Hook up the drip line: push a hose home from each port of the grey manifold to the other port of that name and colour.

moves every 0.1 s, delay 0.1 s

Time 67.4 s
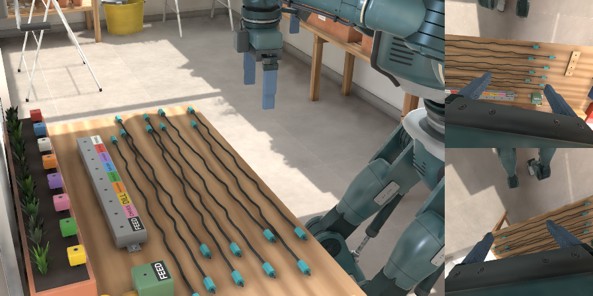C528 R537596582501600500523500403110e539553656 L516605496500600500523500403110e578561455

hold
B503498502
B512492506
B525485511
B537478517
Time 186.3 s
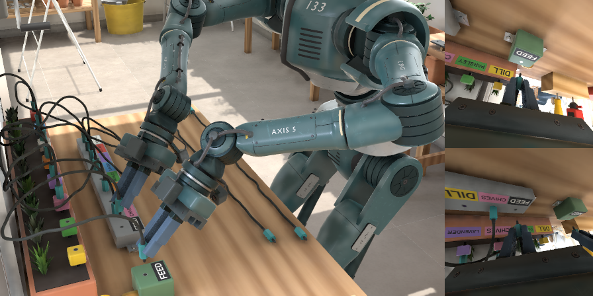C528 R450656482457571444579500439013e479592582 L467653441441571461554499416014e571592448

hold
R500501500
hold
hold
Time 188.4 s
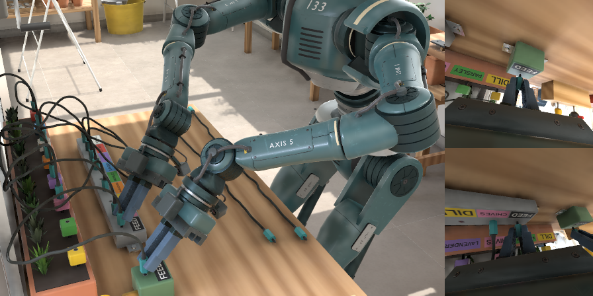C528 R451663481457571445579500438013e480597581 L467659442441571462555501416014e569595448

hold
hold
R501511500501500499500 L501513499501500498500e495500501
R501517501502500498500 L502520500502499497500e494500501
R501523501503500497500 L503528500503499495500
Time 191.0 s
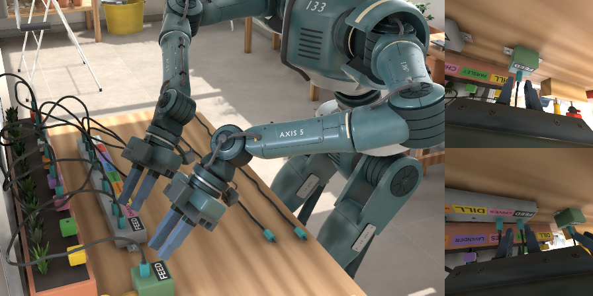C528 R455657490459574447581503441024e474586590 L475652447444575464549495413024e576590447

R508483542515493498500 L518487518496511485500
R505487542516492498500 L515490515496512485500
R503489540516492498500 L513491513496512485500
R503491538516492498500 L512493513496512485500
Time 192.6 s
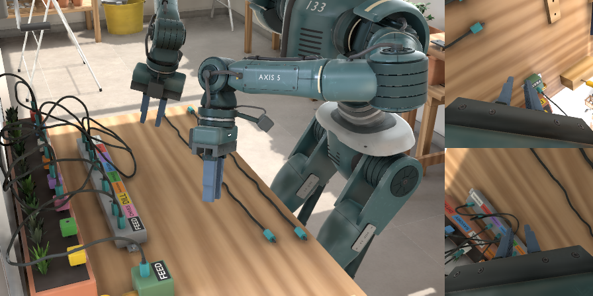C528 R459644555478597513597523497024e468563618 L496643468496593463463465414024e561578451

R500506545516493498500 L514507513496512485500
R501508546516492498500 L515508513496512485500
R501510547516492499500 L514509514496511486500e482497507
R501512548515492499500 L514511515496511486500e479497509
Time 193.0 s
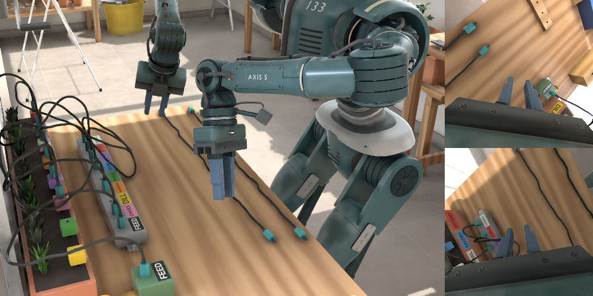C528 R459647574478592532597518513024e467563624 L502646474509590457442469424024e554578453

R501513549515493498500 L515512515496512485500
R501515549515493498500e495512518 L516514515496512485500
R502516549515493498500e494516519 L516516516496512485500
R502516546514493499500e495515517 L517518516495511485500
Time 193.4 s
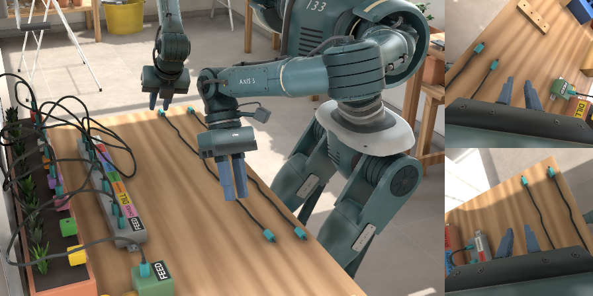C528 R460653594476584548596512527024e465567631 L509651480519584449425479437024e545579457

R501516544513494499500e495518518 L516518516495511486500
R501516537510495499500e496518517 L515518515496510487500
R501514533509495499500e498512512 L514517514497509489500
R501511526507496499500e499507508 L512514511498507491500
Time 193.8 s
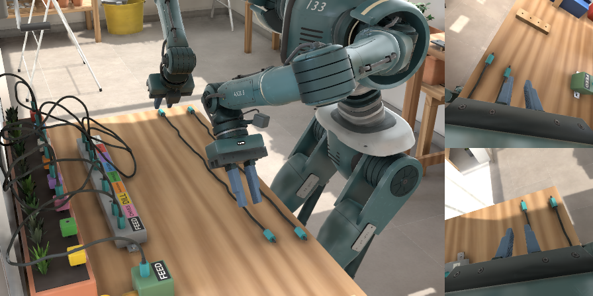C528 R461660612473576559593505537024e464573638 L515658486527575440413492451024e535583463

R501509520506497499500e499510508 L509512509498505493500
R501507514504498500500e499512508 L506509507499504495500
R501505511503499500500e499511509 L504506505499503496500
R500502505 L503503502
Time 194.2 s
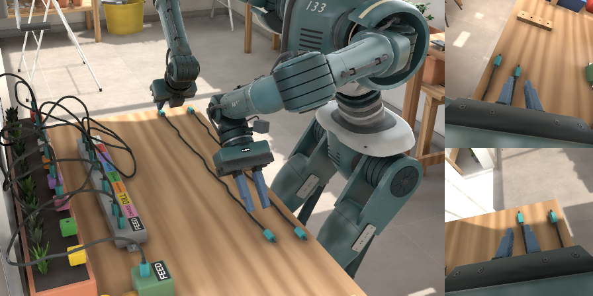C528 R461663620471571564591501541024e463577641 L519663490529571436409499458024e531587466

hold
hold
hold
R496503508 L503503492
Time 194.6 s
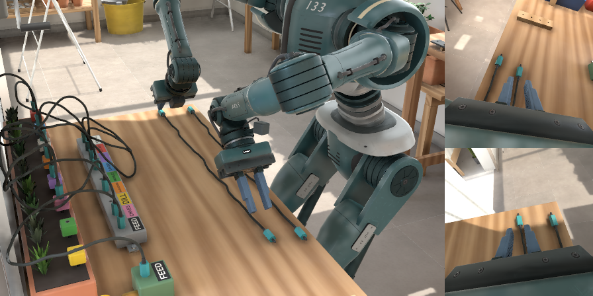C528 R461664620471571564591500541024e463578642 L519664490529571435409500459024e531587466

R493508516 L507507484
R492512519e502511519 L509512480
R493514515e502518519 L508514482
R495515511e501517514 L506515487
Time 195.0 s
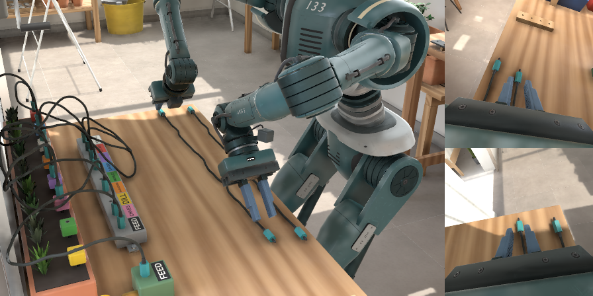C528 R459667626471571564591500541024e464582648 L522667484529571436409500458024e536588462

R497514507e500514507 L504514492
R499510503e500512505 L502511496
R500507501e501513505 L500508499
R500503500
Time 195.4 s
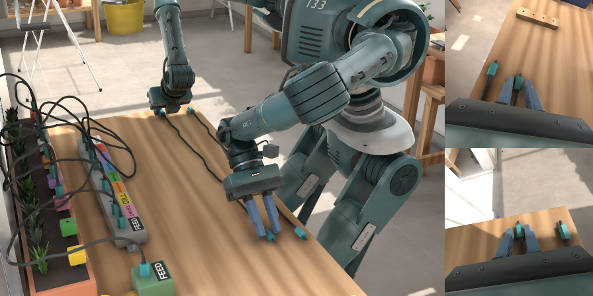C528 R458672629471571564591500541024e464587651 L523672481529571435409500458024e536590462

hold
hold
R500502500500500500476 L500503500501500501476
hold
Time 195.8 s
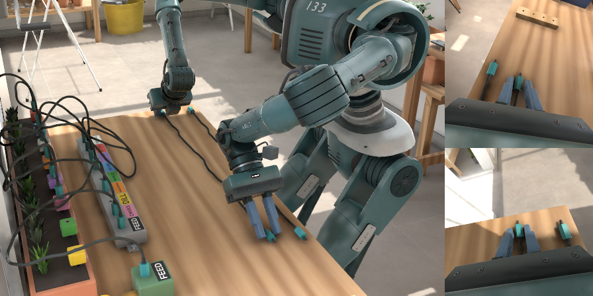C528 R458672629471571565591500541023e464588652 L524672481530570435409500458020e536591462

hold
hold
R498500498499500500500 L497500499
R498488495495502501500 L496490499502497504500
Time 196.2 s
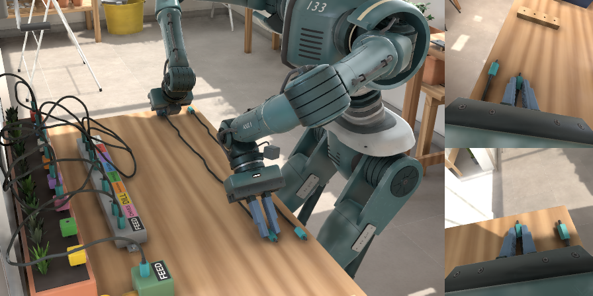C528 R458672629471571565591500540014e464588652 L524672481529571436409500458014e537591462

R498474492491504502500 L494477498503494508500
R498463488488507502500 L492466497503491512500
R495460485486509502500 L487462496504490514500
R491459481484509503500 L481462493505489514500e523476491
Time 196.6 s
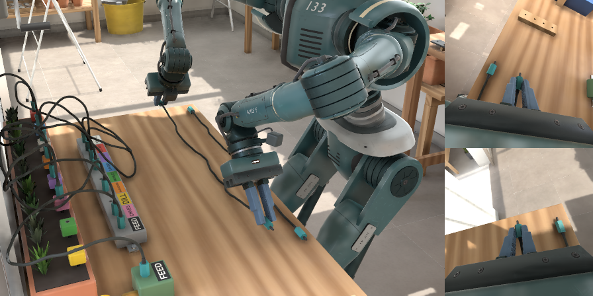C528 R456659624474580555595509531014e468580660 L520660480525578442415488448014e545583457

R488460480484509503500 L477464492504489514500
R485461479484509503500 L473464490504488514500
R483462478484509502500e508485509 L471465489505489515500
R482464477484509502500e507485507 L469466488505489515500
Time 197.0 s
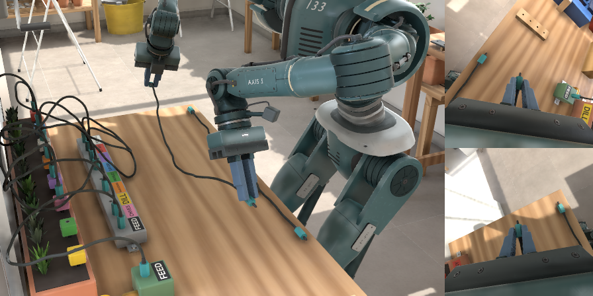C528 R451645616477588541597518518014e471575665 L511647477518585450427478435014e551577455

R482464475484509503500 L467467487504489515500
R483468472484509503500 L465469487504489514500
R483471468484509503500 L465470486505489514500
R484474464483509503500 L465472486505489515500
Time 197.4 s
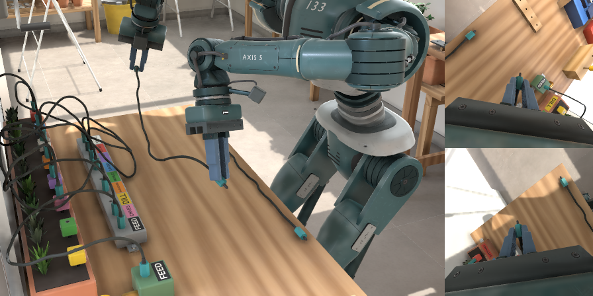C528 R443629604477595520597524498014e472569665 L495632471506591459446469422014e556572454

R486476461483509503500 L465474485504489515500e500492502
R488481458484508503500 L466477485504489515500
R489484454484508503500 L466479485504489515500
R491487450484509503500e493495477 L466482484505489515500
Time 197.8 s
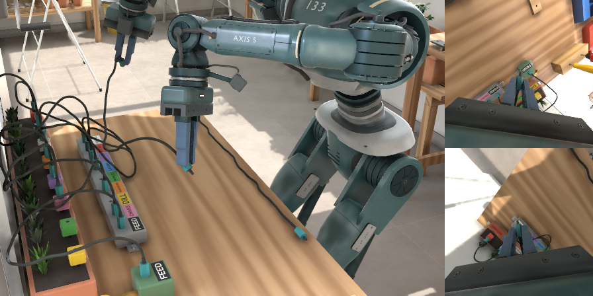C528 R438620586475597501595525480014e470568658 L481622465492594465467465412014e555570455

R492489446483509503500e493495474 L466483484505489515500
R493493444483508503500e492499471 L466485483504489515500
R494496444484508503500e492502470 L467487483504489515500
R496498444485508503500e493503469 L467490482504489515500
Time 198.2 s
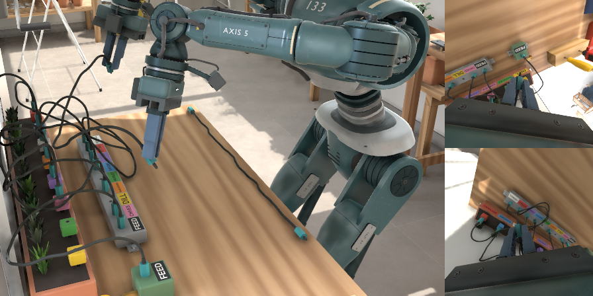C528 R434617564470594482590522462014e467567646 L466616458478593469489467406014e552570456

R497499443485508503500e494504467 L467491481504489515500
R499501444485508502500e495505467 L468493482504489515500
R500503444485508502500e497506467 L469493483504489515500
R502506445485507503500e498508466 L471494483505489515500
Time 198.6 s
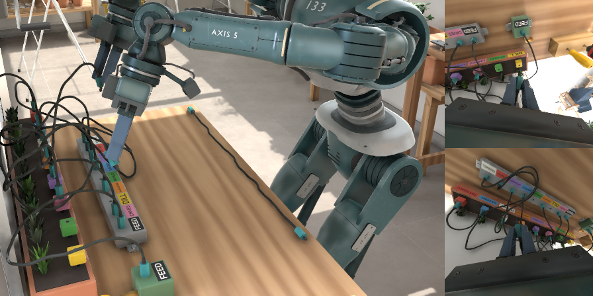C528 R434617540464587467584515447014e465568632 L453613450464588470511473404014e547571458

R505510446486507503500e499510465 L473495483505489515500
R509515448486507503500e500512465 L475497484504489515500
R512521452487507503500e501516466 L479499485504489515500
R513530458489506502500e502520470 L485503488504489515500
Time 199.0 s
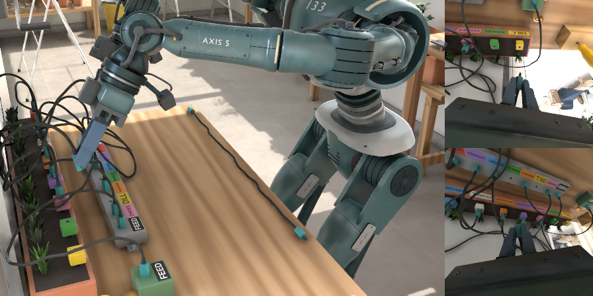C528 R437623518456578455577507437014e465573617 L442611444450581469531484406014e545574459

R512537466491504502500e502524472 L491510489504490515500
R510544474493503501500e502527478 L496525492504491513500
R507546482495502501500e502528483 L500539493504492511500
R504544489497502501500e502527488 L500543496502494507500
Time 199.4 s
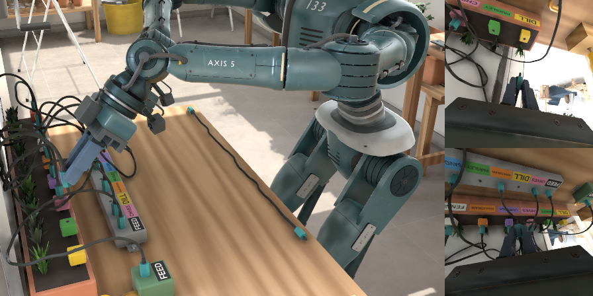C528 R441640507453573450573501432014e466584607 L440621440440573466546497411014e548580456

R502538493498501501500e502523491 L500539498501497504500
R501532497498501500500e502519494 L500533500501499502500e500510499
R501526498 L501527500501499501500e501512499
R501518499 L500518500500499501500e498509500
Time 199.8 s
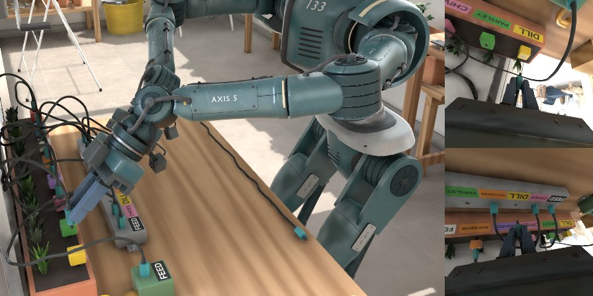C528 R441654505451571449572500431014e467592604 L440635440438571466549500413014e548586455

R500512500 L500513500
R500506501 L500506500
hold
R500500500
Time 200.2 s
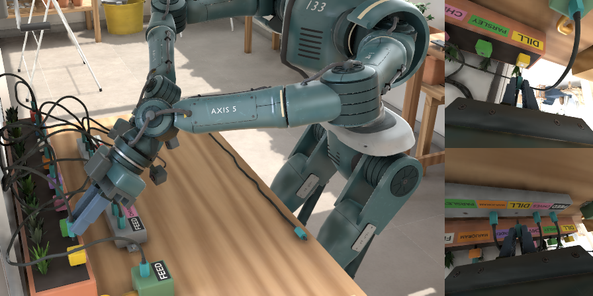C528 R442657505451571449572500431014e467595603 L440638440438570465549500413014e548587455

hold
R500501500 L500501500
R500504500 L500505500
R501508500 L501509500
R500510500 L501510500
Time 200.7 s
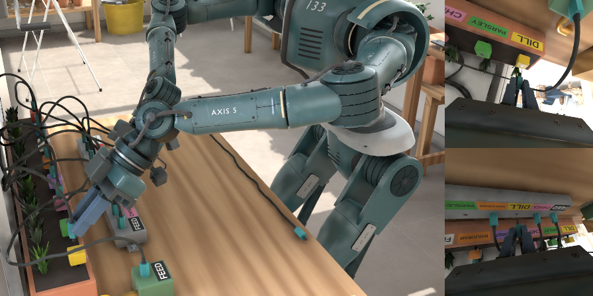C528 R442659504451571449572500431014e467596603 L440640440438570465549500413014e548588455

R500510500 L501509499
R500510500501500499500 L500510499501500499500
R500510500 L500512500
R500508501 L500509501
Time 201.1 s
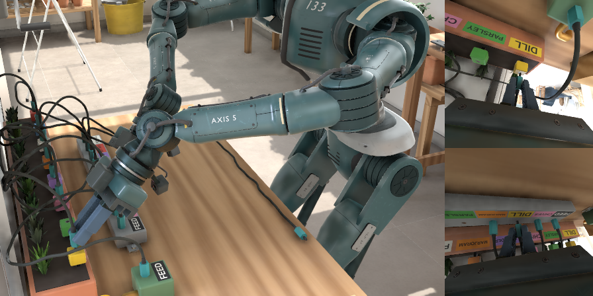C528 R442662504452571449572500431014e467598603 L440644440438571466549501413014e548590455

hold
hold
hold
R499513501502501498500 L500514499501500497500
R499520501503501497500 L501523499502499496500
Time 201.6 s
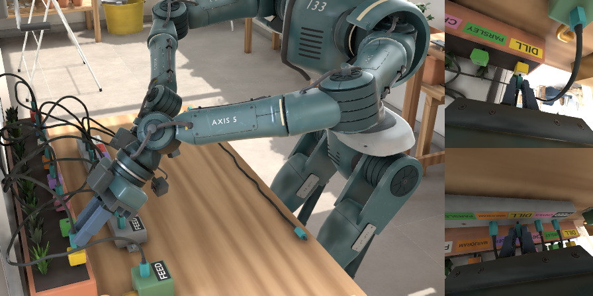C528 R442663504451571449572500431014e468599602 L440644440438570466549501413014e548590455

R499527502504501496500 L501531499503499494500
R499533503504501495500e504510494 L501539499503499493500
R500534503505501494500 L501540499503500492500
R500530502505500495500 L502534499503500493500
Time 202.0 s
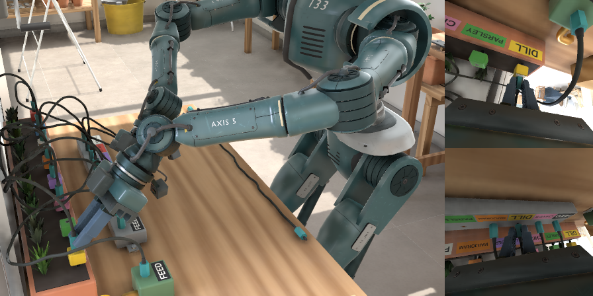C528 R442665504451571448572499430014e468600601 L440646440438570465550501413014e546592456

R500518502504500497500 L501522499502501495500
R499507501502500499500 L501509499501501498500
R499502500502500499500 L500502499e502495498
R499498500501500500500 L500498499500501499500e502494499
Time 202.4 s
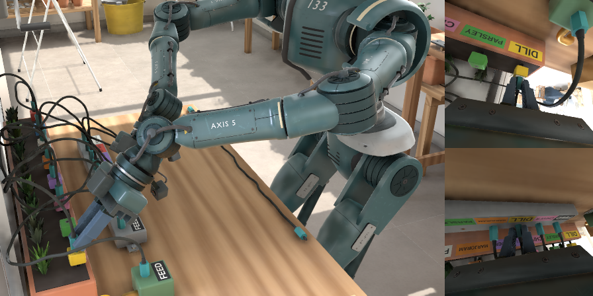C528 R442665504451571449572499431014e468600602 L440646440438570465549501413014e547591455

R499497500 L500497500
hold
hold
hold
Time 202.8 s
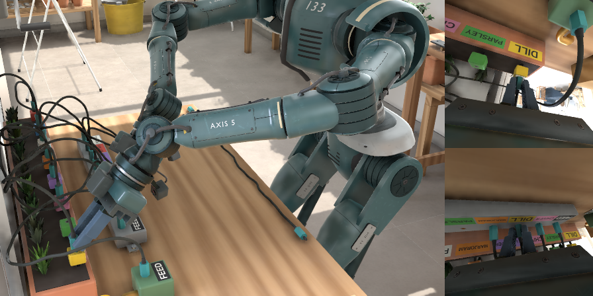C528 R442665504452571449572500431014e468599602 L440646440438571466549501413014e548590455

R499497500500500500510 L500497500500500500510
hold
hold
L501502500
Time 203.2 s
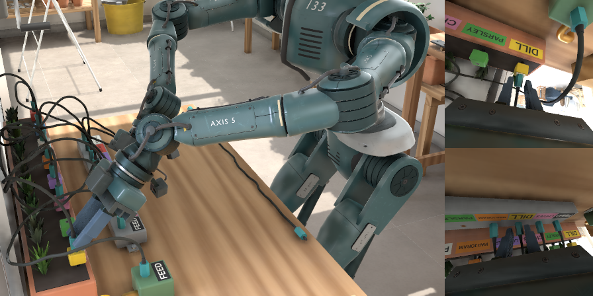C528 R441664504452571449572499431024e468599602 L440645440438571466549501413024e548590455

R502500501 L502500500
R506493507501499500500 L510491505
R511485515502498500500 L518480511
R515479524506497499500e492476519 L527470516
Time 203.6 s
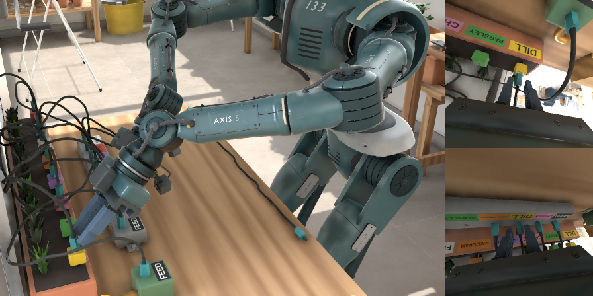C528 R443662506452572449573500431024e467598604 L443643441438571466549501413024e549589454

R518478530509495499500 L531466519499501498500
R517480534512494498500 L532474519498505493500
R516484535514493497500 L530485518496509488500
R513487533514493497500 L526494516495512485500e512489498
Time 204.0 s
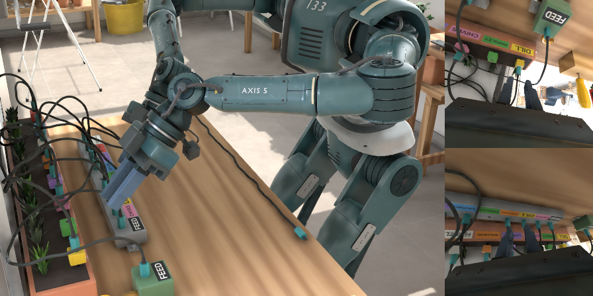C528 R451652521458580457579508439024e464585614 L457630449442575467543494410024e562583450

R512489532515492497500e500476515 L524497515495512485500e508488499
R511491532515492497500e501478512 L522499514495512485500
R510492530515492497500 L521500513495512485500
R509493529514492497500 L520501512495511485500
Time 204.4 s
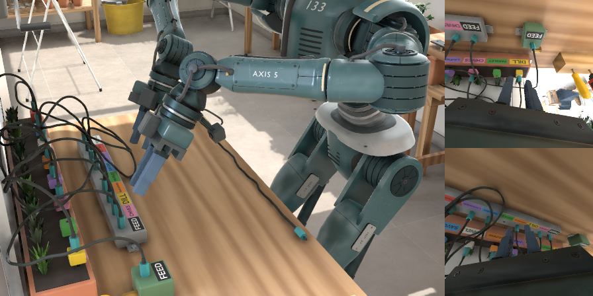C528 R456648534466589470585516451024e464577620 L466629455454583470524479405024e564579450

R508493529515492497500 L520500512495511485500
R508494529515493497500 L519500512495511485500
R507494528515493498500 L519501511495512485500
R507495528514492498500 L519502511496512485500
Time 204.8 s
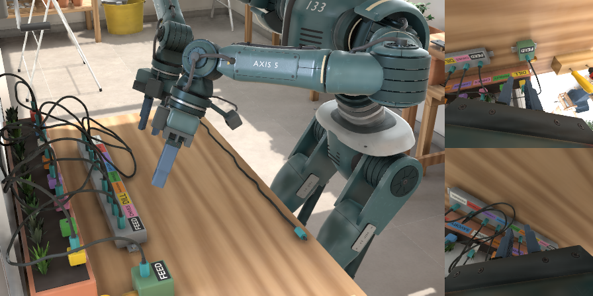C528 R459646544471594484590521463024e464573623 L473629459465589470505470405024e564577450

R507496529514492497500e502490507 L520502511495511485500
R508498530514492497500e502490506 L520503511495511485500
R508499530514493498500 L520504511495511485500
R508501532515493498500 L521506512495512485500
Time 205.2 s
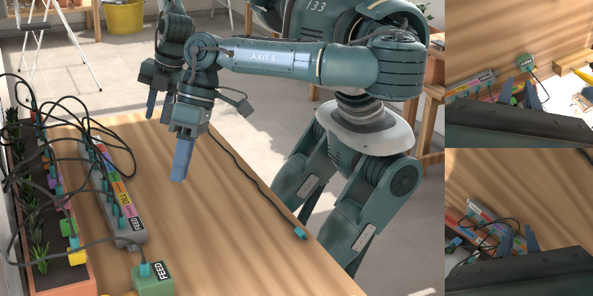C528 R462644558476597502595524480024e465568627 L483630464482593468480465409024e562575451

R509501532515493497500 L522507512495512485500
R509502533515492497500 L523508513495511485500e494495503
R509504534514492497500 L524509513495511485500e494495503
R510506536514493497500 L525511514495512485500e493498503
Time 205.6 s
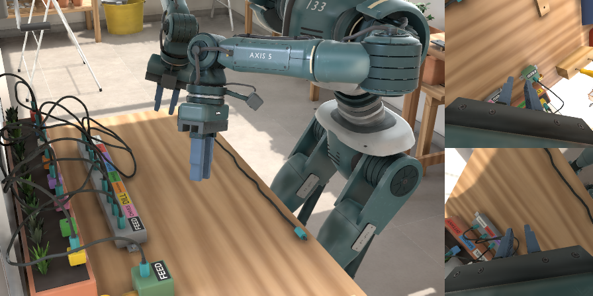C528 R466645572479596520597522496024e465567630 L493633469496593463457465417024e560573452

R510507536514493498500 L525513514495511485500e493500502
R510508536515492498500 L526515514495511485500e492501502
R510510537514492498500 L527516515495511486500e491500503
R511512538514493497500 L528518515495511486500
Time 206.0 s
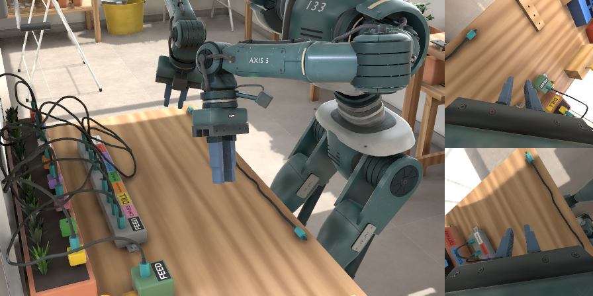C528 R471648587479591536598519511024e465567633 L504639475508589456437470428024e557573453

R512513540514493497500 L529519516495512485500
R511515541515492497500e499504502 L530521517495512485500
R512516541514492498500 L531523517495511485500
R512516539513493498500 L532525517495511485500
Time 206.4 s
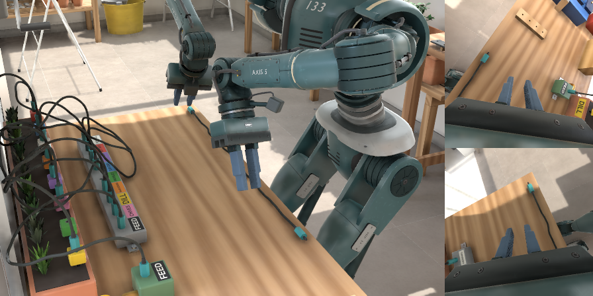C528 R476654604477583551596511525024e465569634 L516647481518583447421480442024e550576455

R511516536512494498500 L531526518496511486500
R509515531511495498500 L529525517496510487500
R508513526509495498500 L526523515496508489500e476514511
R507512522507496499500 L523521513497507490500e478515512
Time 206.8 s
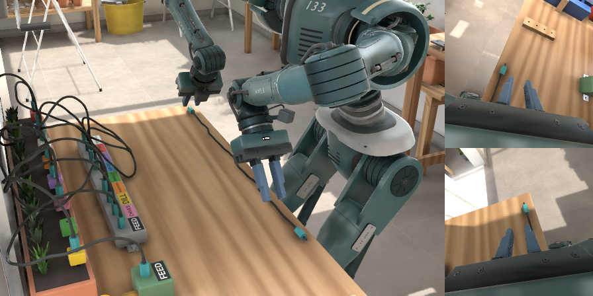C528 R479659616475576561594504533024e464572635 L527656488524576439411491454024e543581458

R505510518505497499500 L518517510498506492500e483514510
R504507512504498499500 L513512507498504494500e487511508
R503504508 L510509505499503496500
R501502504 L505505503
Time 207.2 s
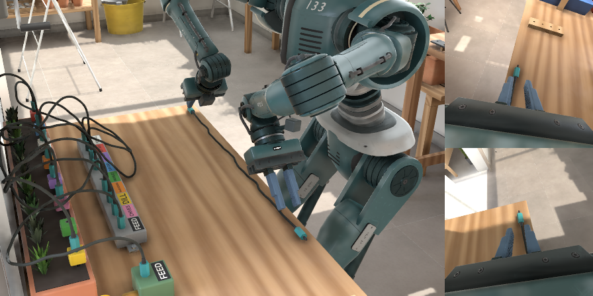C528 R482663623473571565593500538024e463576634 L534663491527571435408499462024e535586463

R500501502501500500500
R500500500
R500500500500500500500
R500500501 L500500499
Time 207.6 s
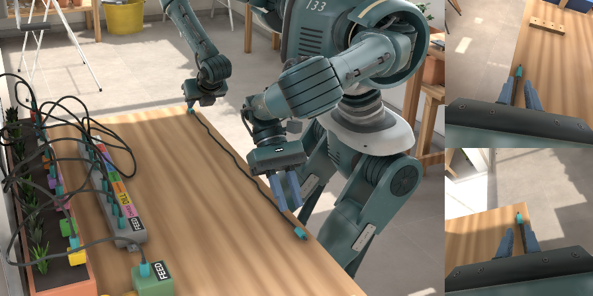C528 R482663623473571565593500538024e463576634 L535664492527571435407500462024e534588463

R497504509 L503504492
R494508516e500507521 L506508484499500500500
R492511520e501514528 L508512481
R493514519e501518530 L507514483
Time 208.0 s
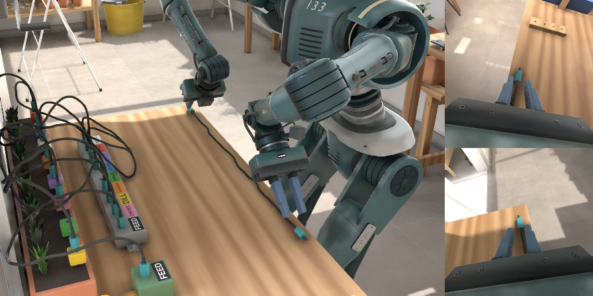C528 R480666629474571565593500538024e463579641 L537667487527570434407500462024e538588461

R495515514e502521522 L505514488
R497514508e501517512 L503513493
R498510504 L502511496
R499507502 L501507498
